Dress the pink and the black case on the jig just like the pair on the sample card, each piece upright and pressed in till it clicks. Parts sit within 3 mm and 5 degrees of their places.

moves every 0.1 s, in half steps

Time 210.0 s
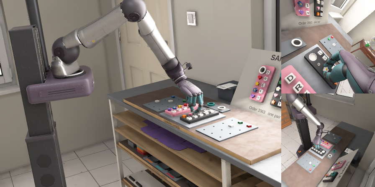C517 R546643643500600500571500429010t515533624i524558626m506559625r490542556l478542551e490526612

hold
hold
hold
R500502498
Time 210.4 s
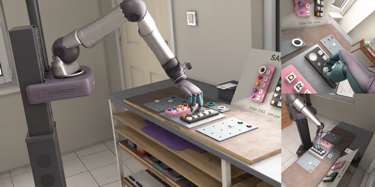C517 R545643643500600500571500429010t515533624i524558626m506559625r490543556l478542551e490526612

R502506498
R502508498
R500508498
R498506498
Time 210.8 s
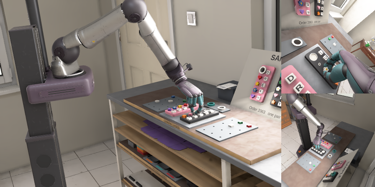C517 R546644643500600500571500429010t515533624i524558626m506559625r490543556l478542551e490527612

hold
hold
hold
Rt501504499i499497499m500498499
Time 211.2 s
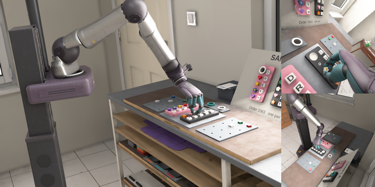C517 R546645643500600500571500429010t515533624i524558626m506559625r490543556l478542551e490527612

Rt500499500i500499500m500499500
Rt500498500i500502500m500502500
Rt500496500i500504500m500505500
Ri500505500m500505500
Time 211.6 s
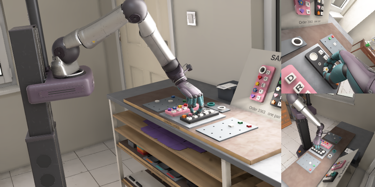C517 R546645643500600500571500429016t515530624i524561626m506561625r490543556l478542551e490527612

Rt500498500
Rt500501500m500504501
Rt500501500m500504501
Rm500504501
Rm500505501
hold
Rm500505502
R500492498m500505502
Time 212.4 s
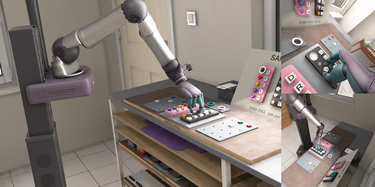C517 R546645643500600500571500429019t515529624i524564626m506563624r490543556l478542551e490527612

R500478498
R499470504m500505502
R495470515i500501500m500502501
R494478520m500498499r500500503l500499501
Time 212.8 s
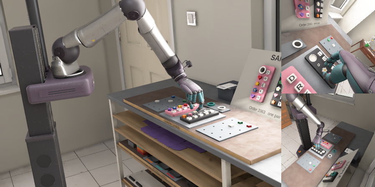C517 R546641644500600500571500429022t515529624i524564626m506568627r490543556l478542551e489524613

Rr500497506l501498505
R495496507t500499500i499500499r500499504l501499504
Rr500498504l500499503
Rm500499500r500498503l501498503
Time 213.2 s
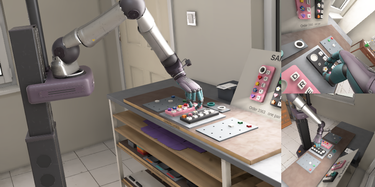C517 R545639646500600500571500429021t515529624i523564625m506566625r490541562l478539555e489523614

Rr500498503
R498502502r500500502l501500502
R498508509
R496512511r500501501l500501501
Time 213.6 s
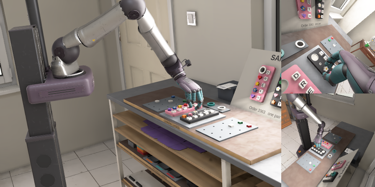C517 R545640647500600500571500429021t515528624i523565625m506565625r490540565l479539558e489524614

R497514507r500500501l500500501
R498514502r500500501l500500501
R498514498l500500501
R498516498
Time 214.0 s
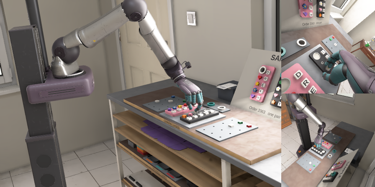C517 R545643647500600500571500429021t515528624i523565625m506564625r490540566l479539559e491526615

R498520500
R496520501
Rm501503502
R494516503m501504503
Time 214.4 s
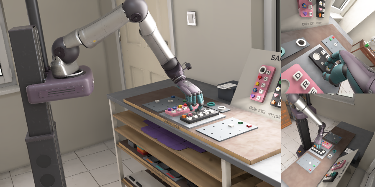C517 R546644647501600499571499429020t515529624i523565625m506562622r490540566l479539559e491527616

Rm501505504
R493514503m500505505
Rm500506505
R493506503m500507506e500508492
R493494503m501508506
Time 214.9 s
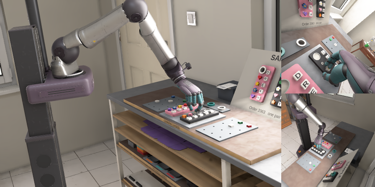C517 R546643647501600499571499429020t515529624i523565625m506562624r490540566l479539559e491527616

R503482495m501508506
R521472482m501508504
R549470458
R574476439502498500500m500498498
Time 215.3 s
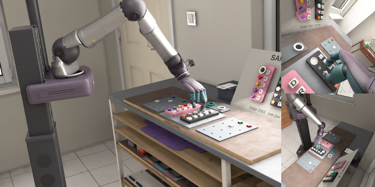C517 R551639643500600500571500429024t515529624i523565625m507571628r490540566l479539559e490525613

R592486425m499495497
R601494420500496500500
R602498417m500497499
R602498417
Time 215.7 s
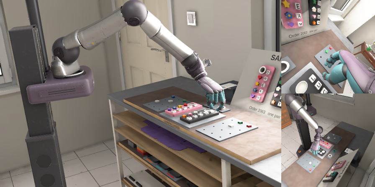C517 R568638630499600500572501431021t515528624i523565625m506565626r490540566l479539559e490529608

R600502418500498498500
R599510420
R583526433500498498500
R558544454500498498500
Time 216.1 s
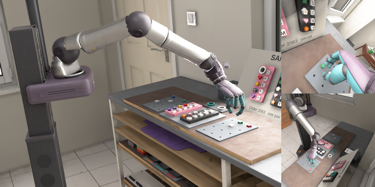C517 R584640618499600500573501431021t515528624i523565625m507565626r490540566l479539559e493540606

R532546476
R513532491500498498500
hold
hold
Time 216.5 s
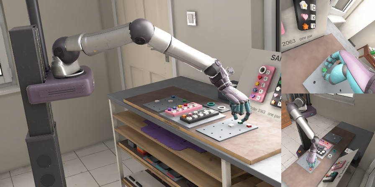C517 R588646614500600500573500432021t515528624i523565625m507565626r490540566l479539559e495547607

hold
hold
R498508498
R498518498
R498520498
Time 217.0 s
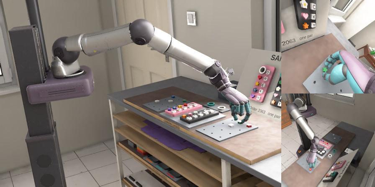C517 R588648614500600500573500432021t515528624i523565625m507565626r490540566l479539559e495548607

R498514500
hold
hold
Rt500505500i500496500m500495500
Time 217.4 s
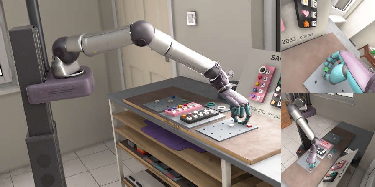C517 R588649614500600500573500432021t515528624i523564625m507564625r490540566l479539559e495549607

hold
Ri500496500m500494500
Rt500506500i500496501m500494500
Rt500505500i500496501m500500499
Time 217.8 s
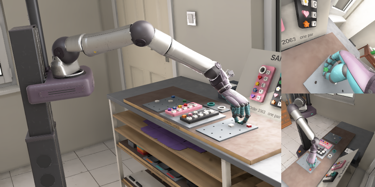C517 R588649614500600500573500432013t515531625i523560626m507559626r490540566l479539559e495549607

Rt500501500i500494500
Rt500504499i500497499m499497499
Rt501508498i499496498m499494499r500500499l500501499
Rt501513496i499495497m500493498r500500497l501500497
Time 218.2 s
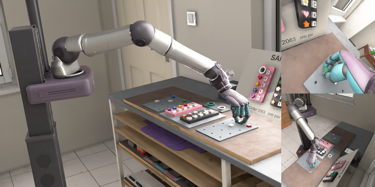C517 R588649614500600500573500432011t515532625i524558626m506558626r490540565l479539559e495549607

Rt501512497i499495498m500495498l501500497
Rr500500497l501501497
Rr500500497l501500498
Rm500495498r500500497l500500498
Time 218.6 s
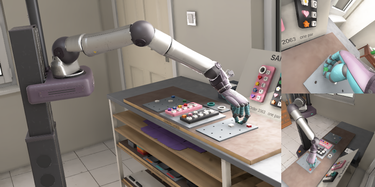C517 R588649614500600500573500432010t515533625i524558626m506558626r490540562l479540555e495549607

hold
Rr500500497l500500498
hold
R498498500
R498490500m499494498r500501498l500501499
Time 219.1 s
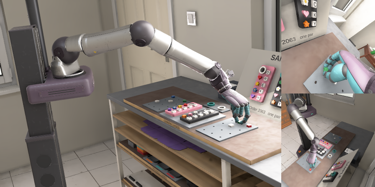C517 R588649614500600500573500432010t515533625i524558626m507558626r491540558l479539553e495549607

R494474503
R489452506
R474442521500502500500r499501499l500501499
R451446542e483442495
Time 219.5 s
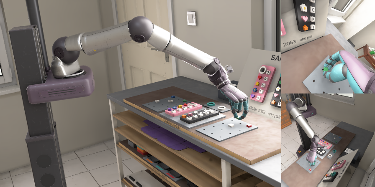C517 R587643615500600500573500432010t515533625i524558626m506558626r490541557l479541552e494543606

R428462563500502500500
R414478573500502500500m500494497r500502499l500501499
R409492576
R407498579500502502500
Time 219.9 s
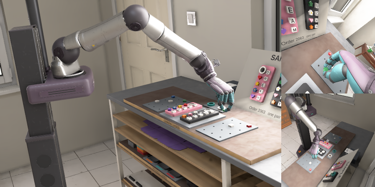C517 R573638627501600500572499431010t515533625i524558626m506557626r490543556l478542551e491533607

R409500578500502502500
R409500578
R419506568500504500500
R434514557
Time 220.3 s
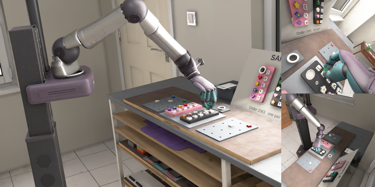C517 R558639641500600500571500430010t515533625i524558626m506557625r490543556l478542550e490526612

R455520539
R476522523e512518508
R490518510
hold
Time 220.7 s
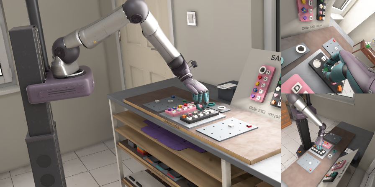C517 R552642646500600500571500429010t515533625i524558626m506557625r490543556l478542550e492528615

hold
R498500500
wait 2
R500502500
R500504502
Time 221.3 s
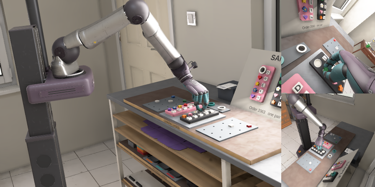C517 R552643646500600500571500429010t515533625i524558626m506557625r490543556l478542550e492529615

R500508502
R500508502
R498506500
hold
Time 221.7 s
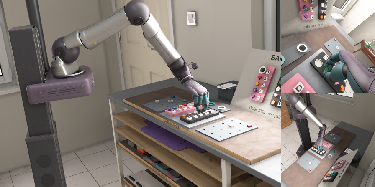C517 R553644647500600500571500429010t515532625i524558625m506557625r490543556l478542550e493530615

hold
Rt500505499i500498500m500497499
Rt500499500i500499500m500499500
Rt500498500i500502500m500502500
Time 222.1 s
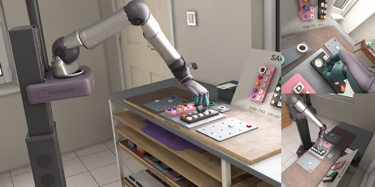C517 R553645647500600500571500429011t515532625i524558626m506558626r490543556l478542550e493530615

Rt500496500i500504500m500504500
Rt500495499i500507499m500507499r500499502l500499501
Rt500498500m500506500r500497503l501498505
Ri500503500m500506501r500498506l500499504
